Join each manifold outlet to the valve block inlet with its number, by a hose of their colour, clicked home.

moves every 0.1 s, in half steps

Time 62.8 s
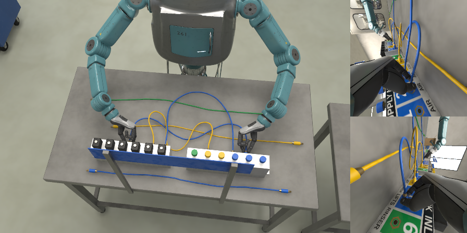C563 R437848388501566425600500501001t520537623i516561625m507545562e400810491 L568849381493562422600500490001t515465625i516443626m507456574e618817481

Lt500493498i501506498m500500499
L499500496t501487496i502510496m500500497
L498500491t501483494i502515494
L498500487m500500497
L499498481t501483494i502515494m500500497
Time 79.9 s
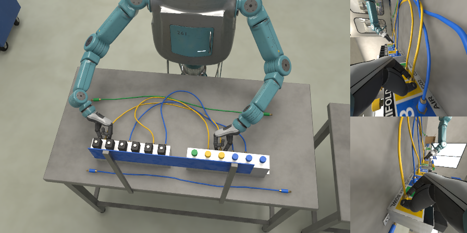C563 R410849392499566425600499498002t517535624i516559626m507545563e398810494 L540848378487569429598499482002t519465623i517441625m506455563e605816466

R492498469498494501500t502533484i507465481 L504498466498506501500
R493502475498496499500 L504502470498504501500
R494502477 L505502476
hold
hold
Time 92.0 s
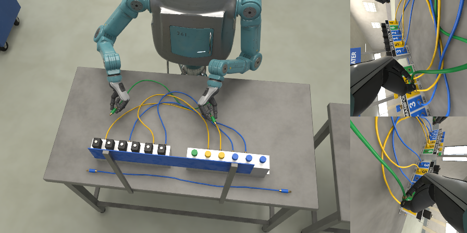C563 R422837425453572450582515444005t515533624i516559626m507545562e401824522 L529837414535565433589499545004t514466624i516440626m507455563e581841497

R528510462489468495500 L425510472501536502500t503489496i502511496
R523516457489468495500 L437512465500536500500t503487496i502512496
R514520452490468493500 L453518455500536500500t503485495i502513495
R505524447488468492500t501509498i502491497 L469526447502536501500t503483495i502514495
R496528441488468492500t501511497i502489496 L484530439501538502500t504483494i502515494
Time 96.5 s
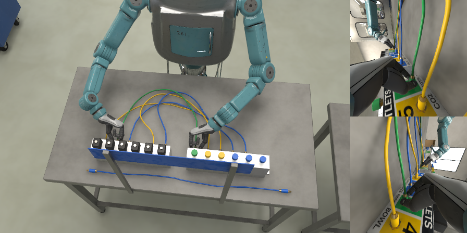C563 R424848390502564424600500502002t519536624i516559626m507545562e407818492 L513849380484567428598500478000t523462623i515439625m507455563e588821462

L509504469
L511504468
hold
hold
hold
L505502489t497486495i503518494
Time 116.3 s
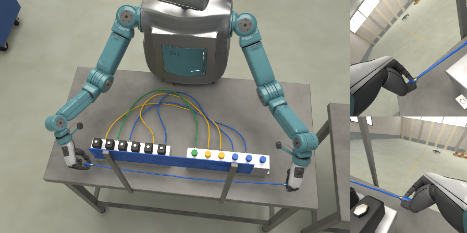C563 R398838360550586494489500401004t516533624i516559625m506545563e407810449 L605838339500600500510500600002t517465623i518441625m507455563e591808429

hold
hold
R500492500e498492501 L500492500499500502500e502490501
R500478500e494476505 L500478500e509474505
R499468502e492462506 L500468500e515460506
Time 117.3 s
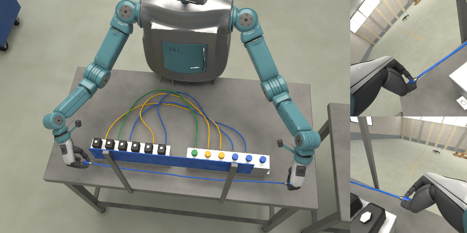C563 R398832360550586494489500401004t516533624i516559625m506545563e406803450 L605832339500600500510500600002t517465623i518441625m507455563e594801430

hold
hold
hold
hold
hold
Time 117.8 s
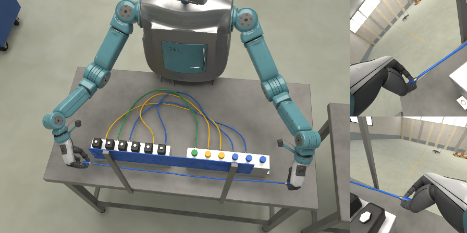C563 R398832360550586494489500401004t516533624i516559625m506545563e406803450 L605832339500600500510500600002t517465623i518441625m507455563e594801430

R500472500 L500472500
R500442500 L500442500
R499416502t502512497i502489496 L502416501
R501402504499498502500t501511497i501490496 L501402504
R501394511496498501500 L499394512496502499500
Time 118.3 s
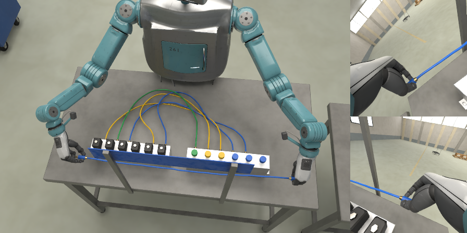C563 R398813360549587494490499401004t516533624i516558625m506545563e404799448 L605813339500600499510501600002t517465623i518441625m507455563e595795427

R501398525489500501500 L499398525490502499500
R499418556485500500500t501512496i502489496 L500418552485500502500
R497444582485498500500t501514495i502486495 L498444580485500502500
R497474599487498501500t502517494i503484494 L497474599489500501500
R496496607492500500500t502519493i504481493 L496494607491500502500
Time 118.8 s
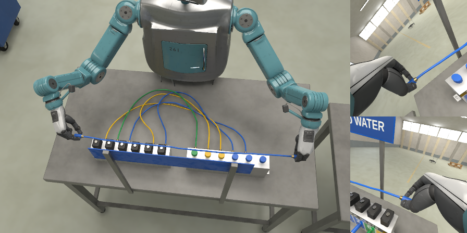C563 R398798379548586483489487401003t516534624i516558625m506545563e399805457 L604797357500599487510513599002t517465623i518441625m507455563e601801435

R496514607494500498500t502521492i504479491 L496514607495500503500
R495528605496498499500t502524490i503477489 L497528605498500501500
R497544599500498500500i500477489e494550592 L495546598
R497558591t505524491i501476489e500546596 L494560592e509554592
R497570584504498499500e514544587 L495570584506502502500
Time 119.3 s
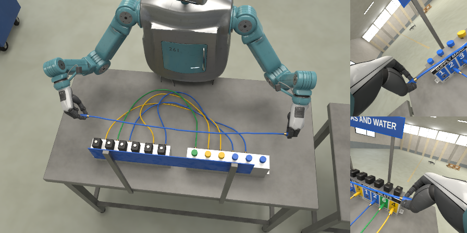C563 R397808405548586481489484402003t515534624i516558625m506545563e399820480 L603807383499599484510516598002t517465623i518441625m507455563e604817456

R496576578507498498500 L496576578508502500500
R495580574507500498500 L493582575508500500500
R496580572506500500500 L494582573506500500500
R497584568508500500500t503522491i504479491 L495584569506500500500
R497588562509500498500t502514495i502487495m500500499 L497588562508500500500
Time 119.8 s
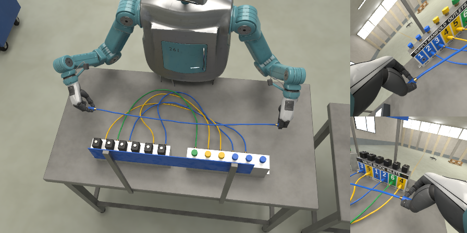C563 R396829424548586486489490401003t516534624i516558625m506545563e408829501 L602829403499599490511510599002t517465623i518441625m507455563e597829481

R499594548509500498500t502511497i502490497e541518551 L499594548511500499500
R500598537511498499500e539514538 L500598535511500499500
R499594527510498501500t502514495i502487495 L499594527511500499500
R500584521508500500500t502513496i502487496 L498584520509500498500
R501560511t501515495i502485494m500500501 L499560512
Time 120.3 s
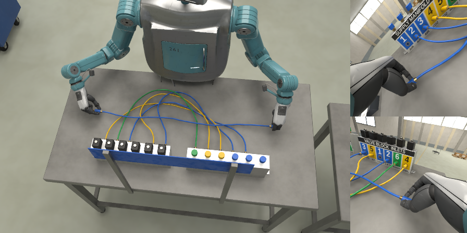C563 R396853433550587493490498401003t516534624i516559625m506545562e417832511 L602853411500600498511502599002t517465623i518441625m507455563e588833498

R501538504502500501500t501513496i502487495 L501538504
R500520500t501511497i502489496 L500522500
R501512498 L500514500e490504499
R500506500 Lt504478491
R500502500
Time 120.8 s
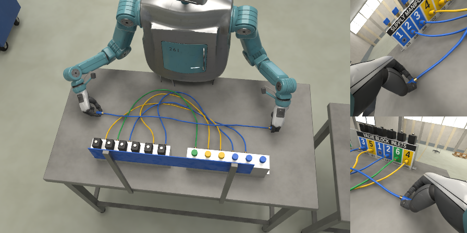C563 R396857433549587493490498401003t517533624i516559625m506545563e419833512 L602857412500600498511502599002t517465623i518441625m507455563e585833499

Rt501513496i502488496
Rt500511496i501489496
Rt500510497i501491497 Lt503483494i502518493
Rt500503499i500497499 Lt501494498i500506498
Rt500499500i501500500 Lt500501500i500499500
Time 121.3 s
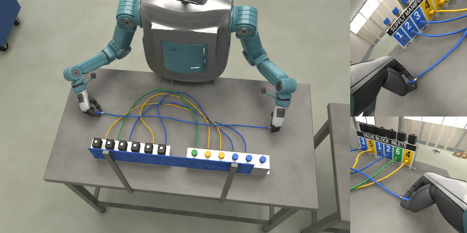C563 R396857433549587493490498401004t516533624i516559625m506545563e419833512 L602857412500600498511502599004t518466624i518440625m507455563e585833499

Rt500498500i500501500 Lt500501500
Rt500498500i500502500 Lt500502500i500499500
Rt500498500i500502500 Lt500502500i500498500
Rt500494500i500506500m500499502 Lt500505500i500495500m500501502
Rt499493500i499506500m500501504 Lt499505500i499495500m500501505
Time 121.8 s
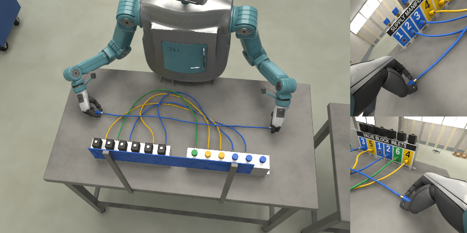C563 R396858433549587493490498401011t517529624i516564625m506544564e419833512 L602857412500600498511502599010t517471624i518435625m507455564e585833499

Rt498493500m500500505 Lt498504500i498497500m500502507
Rm500497505 Lm500501507
R500496500m500498505 L500496500i499499500m499500506
R499468496500500506500t498498501m500499504 L499478498501500498500i499499500m500500502
R501438490502500513500t499501501 L498458493499500496500m500500502
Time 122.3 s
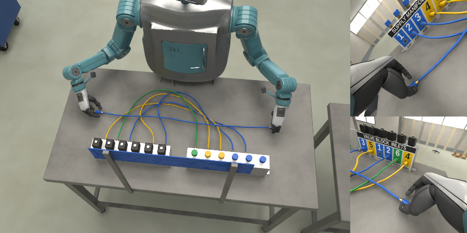C563 R396853432547588494490498401017t515523625i515568626m506543571e418833512 L602854411501600498511501599014t516473624i515433625m506457573e586833499

R502418486502500521500t500503500m500500502 L498440491500500492500
R504414487502500528500m500501502e470490481 L497432489499500489500
R504432487503500532500 L495434488498500485500t499500501
R504456485504500537500m500501502 L496442486499500481500
R506476487504500537500 L496458486498500477500
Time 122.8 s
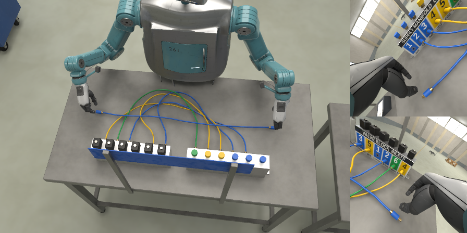C563 R396836429519598497490499401015t515526624i515568626m506543574e411830509 L602838408515599497511501599014t515474625i515432625m507457574e593832491

R505486489504500537500 L495474488499500475500
R505492489504500537500 L495486488499500475500
R505494489504500538500 L495492488497500474500
R507498491504500538500 L495496490497500474500
R506498495504500537500 L495498494497500474500
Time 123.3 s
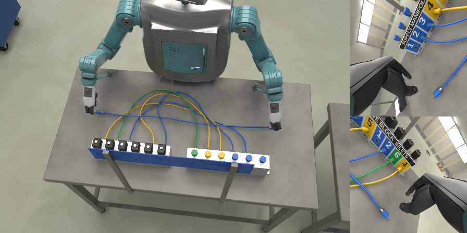C563 R396835426485599501490499401015t515526624i515568626m506543574e407828508 L601835405538592495511501599014t515473625i515432625m507457574e595831489

R507500498504500537500 L497500497499500475500
R506502500504500537500 L496502499499500475500
R506504502504500537500e503500505 L495504503497500474500e492502512
R505506504504500538500 L496506505497500474500
R507508506504500538500 L498508508498500477500
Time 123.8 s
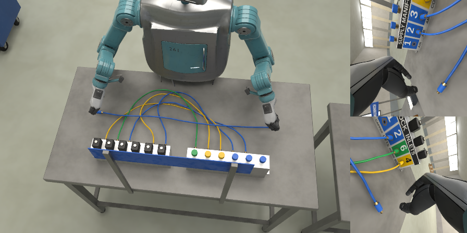C563 R397835427452588505490500401015t515526624i515568626m506543574e406828508 L601835406559581494511500599014t515473625i515432625m507457574e595831491

R506510508504500537500 L498510508499500475500
R507514512504500537500 L499514512497500474500
R506518514504500537500 L499520516498500477500
R505526520503500532500 L500526521499500481500
R504530522502500523500 L500530523498500485500
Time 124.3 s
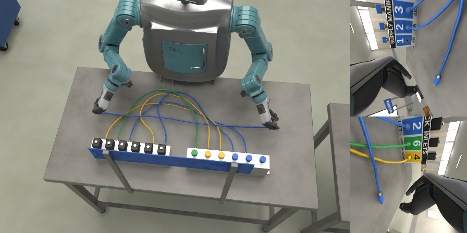C563 R397840431427568508490500401015t515526624i515568626m506543574e407827513 L602840410574567492511500599014t515473625i515432625m507457574e594830499

R503524518502500515500 L499522516498500491500
R502514509 L499512510499500496500
R501506502501500502500 L501506502501500498500
R500502500499500502500
L500500500
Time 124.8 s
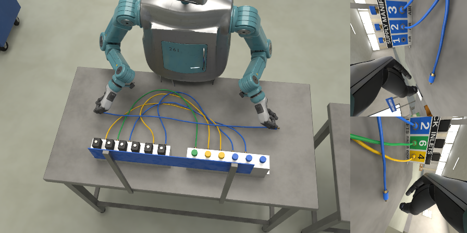C563 R398842433423564508490500401015t515526624i515568626m506543574e407827516 L602842411576564492510500599014t515473625i515432625m507457574e593829503

hold
hold
hold
R501530504500512494500 L496532505500496500500
R500558506498522487500 L495564509500494500500
R501566504499518489500 L496570507500496500500
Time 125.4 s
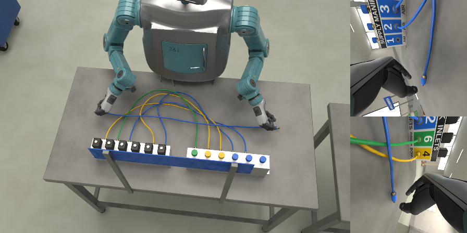C563 R398850434428568515480500402015t515526624i515568626m506543574e411829517 L601850413577564494508500600014t515473625i515432625m507457574e591830506

R499558502 L499558504500498500500
R502542501 L499542502
R500524500 L500526500
R500512500
hold
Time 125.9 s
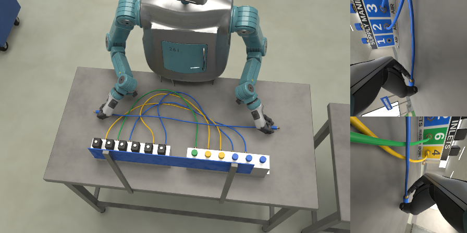C563 R398858434429569516479500402015t515526624i515568626m506543574e414830518 L601858413577564495507500600014t515473625i515432625m507457574e588830508

L500500500
hold
Rt500502500i500496500 Lt501496500i500503500
Rt500504500i500494500 L500502500t500494500i500505500
Rt500504500 Lt500494500i500505500
Rt500504500i501494500 Lt500494500i500505500
Rt500504500i501494500 Lt501494500i501506500
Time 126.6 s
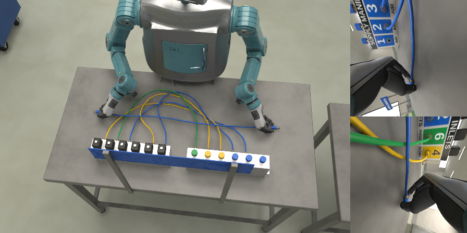C563 R398858434429569516479500402008t515530624i515562626m506544574e414830518 L601858413577564495507500600006t514467625i515437626m507457574e588830508

Rt500504500i501493500 Lt501494500i501506500
Rt500504500i501492499 L502502501t501495498i501506498
Rt500505498i501492497m500500499 Lt502485494i503515494m500500498
Rt502515495i503484493m500500497 Lt503477490i504524490m500500497
Rt503524490i505476489 Lt503474489i505526489m500500497
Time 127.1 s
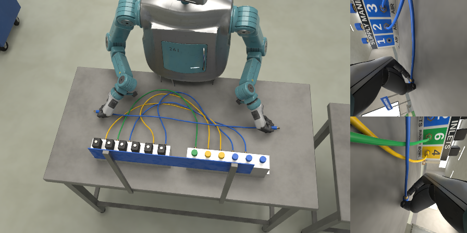C563 R398858434429569516479500402004t515532624i516558626m506544573e414830518 L601858413577564494507500600001t515464624i515439625m507457572e588830508

Rt502519493i503482492m500500497 Lm500500497
Rt502515495i503485494m500500497 Lm500500497
Rt501510497i502489496m500500497 Lm500500497
Rm500500497 Lm500500497
Rt501513496i502486495m500500497
Rt501512497i502488496m500500497 Lm500500497
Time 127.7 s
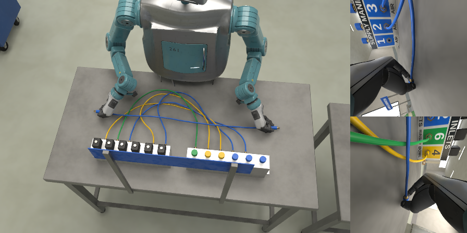C563 R398858434429569516479500402003t515533624i516558625m506544567e414830518 L601858413577564494507500600001t515464624i515439625m507457567e588830508

Rt501511497i502489496m500500497
R502496501t502514496i503486495m500500497 L500498500502500501500t503477491i505524490m500500497
R505478497505492497500t502515495i503485495m500500497 L499482498510506503500t503479492i504522491m500499498
R512456493509482492500t501509497i501491497m500501498e470490487 L499460496517512507500t502483494i503519493e537492473
R520444489512476489500t501508498m500501498 L495444494523516509500t501490497i502511497m500499498
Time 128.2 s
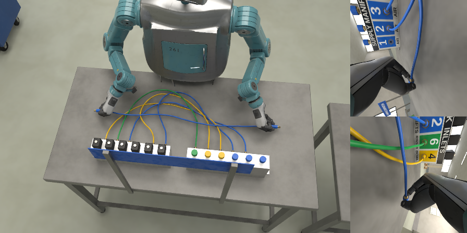C563 R400852433430571513487505401004t515533624i517558626m507545563e411829517 L601853413574567496513492599002t515464624i515439625m507456563e592829506

R529446485513472489500i500491497 L491442493527520508500t501492498i501509498
R539458480512468493500i501492497 L491452489527526506500t502490497i502511497
R546472478512466495500 L487464486526528505500t501488496i502513495
R552484478512466495500t502508498 L485476485524530503500t502487496i503514495m500500501
R553488476509466496500 L482484484522530502500t501492497i501508497
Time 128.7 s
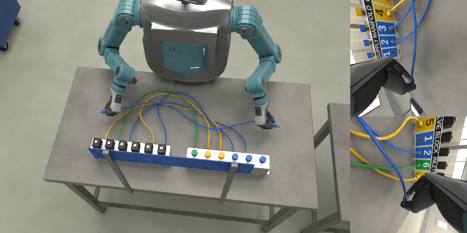C563 R411844427433574500518516403005t515532624i516558625m507545562e406828509 L597843409571571494537470588003t515465624i516439625m507455562e602827492

R555492474507466496500 L482490484520532502500t501492498
R555494474507466498500 L482494484518532501500
R557496475505466497500 L482496484514534502500
R558498473502464499500 L480496484510536503500
R558500473499464498500 L480496484503536505500
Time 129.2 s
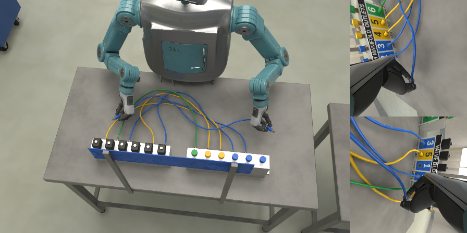C563 R427842419436575482548520415005t515532624i516558625m507545562e406828500 L592841405566573482563460567003t515465625i515439625m507455563e608823484

R557502475496464499500i501493498m500500501 L482500484498536506500
R555502476494464498500 L483502487494536507500
R555502474492466498500t501509498i501492498 L483502487490536507500
R553504476490466499500t501508498i501493498 L485504487487536509500
R553506476490466499500 L485504487487534511500
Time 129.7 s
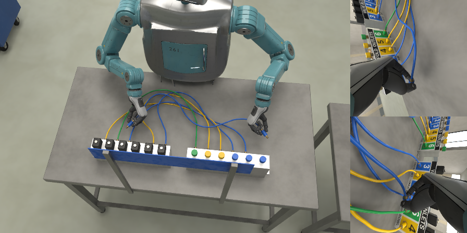C563 R442843411446573458573515433004t515533624i516559626m507545563e406828497 L587842400551574456584470545003t515465625i515439625m507455563e613819489

R548506476490466499500 L487504486487534511500
R543504475488466497500i501491497 L488506482487534511500e513484520
R534506475488466497500i501492498 L492508479486534513500
R526508474488466497500 L492508477486532513500
R516508473489466495500t502510497i502490497 L496510472487532515500
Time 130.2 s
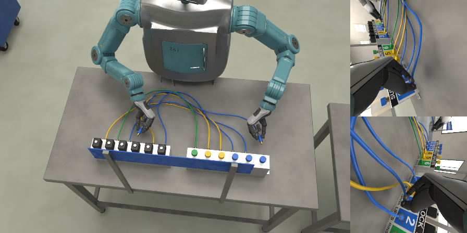C563 R452845403464569437590508458004t515533624i516559626m507545563e402825494 L583844394525572435597484520003t515465625i515439625m507455563e618813493

R506508473489466495500t501508497i501491497 L499510466487532517500
R499510473489466495500t501510497i501490497 L500512463487532517500e512490474
R494512471490466493500t501511497i501488496 L501514459489530516500
R492514469491470493500t501510497i501490496 L500516456492526512500
R492514471495478496500t501511497i502488496 L500516458496522507500
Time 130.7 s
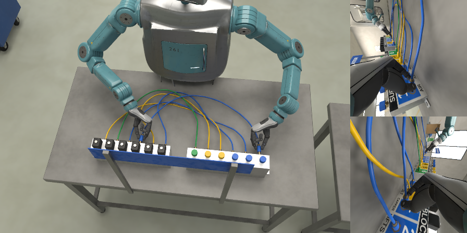C563 R452848395488563424599501485004t516533624i516558626m507545563e390815490 L582848383497567426600498495003t515465625i515439625m507455563e620811485

R493512479498486499500t501509497i502490496m500500499 L498512470497514503500
R497506489t501507498i501493498 L498506485499508502500
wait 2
Rm500500501
L500500500
hold
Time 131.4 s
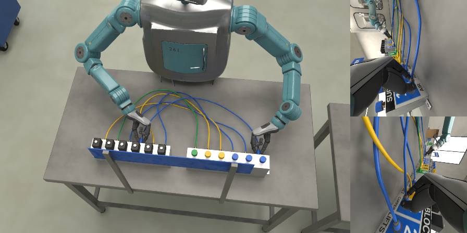C563 R452849393491563423599501489004t516533624i516559626m507545563e388812487 L581849380493567426599500490003t515465625i515439625m507455563e619813480

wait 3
R500502500500498500500
R502502501
R500500500
hold
hold
R502500499 L501504498
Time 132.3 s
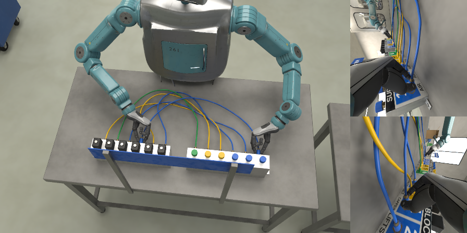C563 R452849393492563423600501490004t516533624i516559626m507545563e388811487 L581849380493567426599500490003t515465625i515439625m507455563e619813480

R506500495 L502506494
R505500491 L500504492
R501500488 L500500492
R498500487 L499498489
R498500487 L499500487
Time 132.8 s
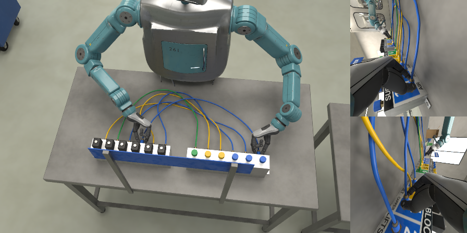C563 R452849391492563423599500490004t516533624i516559626m507545563e389812485 L582849378493567426599500490003t515465625i515439625m507455563e618813478

hold
hold
Rt500508498i502490497 Lt500490497i502510498
R499500498t499507498i501492497 L499500498t500488496i502511497
Rt499508498i501490497 L499498496t500484494i502516495
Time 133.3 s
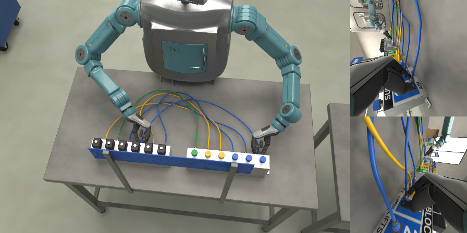C563 R452849390492563423600501490004t516533624i516559626m507545563e389812484 L581850377493567426599500490003t515465625i516439626m507455563e618813477

R497500495498492499500t500514496i502485495 L498498491506498500500t502475489i504525489m500500501
R495502490496486499500t501518494i504481493 L499496487511498499500t503467484i506533483
R492500483496484499500t501522492i504478490 L502496480509500498500
R492498477498486499500t501524490i504475488 L501496473504506499500m500500499
R493498473500488500500t500527488i502472486 L502496471500508500500
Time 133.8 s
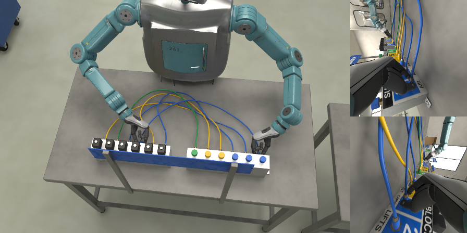C563 R451849388500562421600500500003t517534624i519558626m507545563e385805480 L581849375492571430599500488001t516463624i517439625m507455564e618812472

R494498471500490500500t501530486i503469483 L504496472500508500500
R492496469498492501500t501530486i505467482 L503496468498508499500
R491496466498494501500t502530486 L504498466498506499500t502468484i505533483
R493498467496496499500i506466482m500500499 L503502468
R493500467496498499500 L503502470496500501500
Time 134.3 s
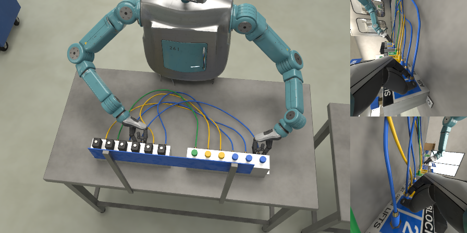C563 R451849387506563422600500508001t519536623i517559626m507545563e384802476 L582849374487572432598500481000t519462624i517438626m507455563e617811467

L501502475
L502500478
hold
hold
R498498491 L502500492
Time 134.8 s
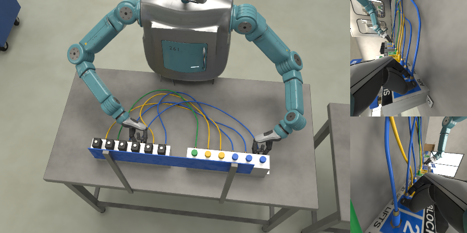C563 R451849386507563422600500509001t520537623i516559626m507545562e384802476 L581849373486572432598500481000t520462623i516438626m507455563e616812467

R500500506 L503498505
R500500508 L502498507
R500498508 L502498507
R500498508
hold
hold
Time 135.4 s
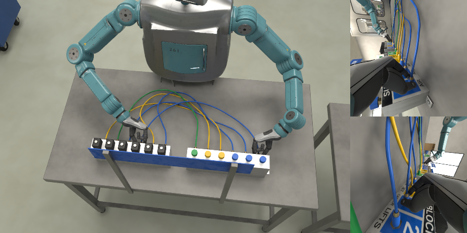C563 R451849387506561421600500508001t518536623i516559626m507545562e383802477 L581849373487571431598500482000t518462624i516438626m507455563e617812470

R499498502 L499498502
hold
Lt503469484
hold
R499500502 L499500502
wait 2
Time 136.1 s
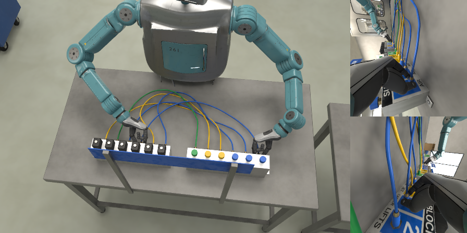C563 R451849387506562421600500508001t518536623i516559626m507545562e384802477 L581849373487571431598500482000t518462624i516439626m507455563e617812469

hold
Rt502521491i505475489 Lt502477490i504524490
Rt500506498i501492498 Lt500493498i501507498
Rt500499500i500501500 Lt500501500i499500500
Rt500499500i500501500 Lt500501500i499499500
R500500500t500499500i500501500 L500500500t500501500i500499500
Rt500498500i500501500 Lt500502500i500498500
Rt499494500i499506499m500500502 Lt500508499i500494499m500500502
